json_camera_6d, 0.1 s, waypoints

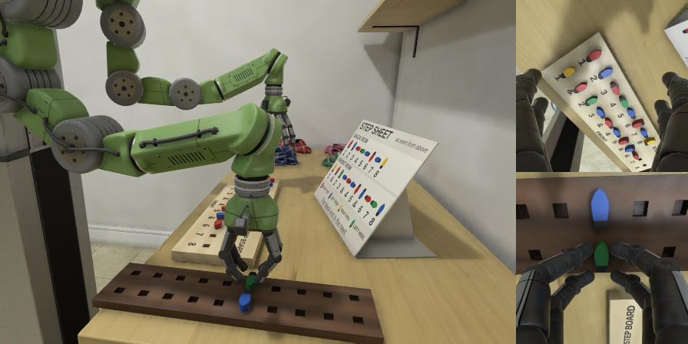R -12 179 588, -2 96 27, -99 -6 16, 18, tips 19 -17 147, 18 17 146, -18 18 147, -18 -17 147. L 51 -114 1125, -1 96 26, 74 19 -65, 126, tips 18 74 147, 18 -74 147, -18 -74 147, -18 74 147. Base. Camera 379, 1 -96 -27
{"right": {"position": [-0.012, 0.179, 0.588], "rotation": [-0.166, 0.262, -0.951, -0.986, -0.059, 0.155], "gripper": 0.018, "thumb": [0.019, -0.017, 0.147], "index": [0.018, 0.017, 0.146], "middle": [-0.018, 0.018, 0.147], "ring": [-0.018, -0.017, 0.147]}, "left": {"position": [0.051, -0.114, 1.125], "rotation": [0.677, -0.188, 0.712, 0.736, 0.187, -0.651], "gripper": 0.126, "thumb": [0.018, 0.074, 0.147], "index": [0.018, -0.074, 0.147], "middle": [-0.018, -0.074, 0.147], "ring": [-0.018, 0.074, 0.147]}, "base": [0.000, 0.000, 0.000]}

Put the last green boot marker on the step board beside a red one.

{"right": {"position": [-0.012, 0.185, 0.590], "rotation": [-0.174, 0.266, -0.948, -0.985, -0.060, 0.164], "gripper": 0.015, "thumb": [0.019, -0.015, 0.147], "index": [0.018, 0.015, 0.146], "middle": [-0.018, 0.015, 0.147], "ring": [-0.018, -0.014, 0.147]}, "left": {"position": [0.051, -0.114, 1.126], "rotation": [0.681, -0.184, 0.708, 0.732, 0.195, -0.653], "gripper": 0.126, "thumb": [0.018, 0.074, 0.147], "index": [0.018, -0.074, 0.147], "middle": [-0.018, -0.074, 0.147], "ring": [-0.018, 0.074, 0.147]}, "base": [0.000, 0.000, 0.000]}
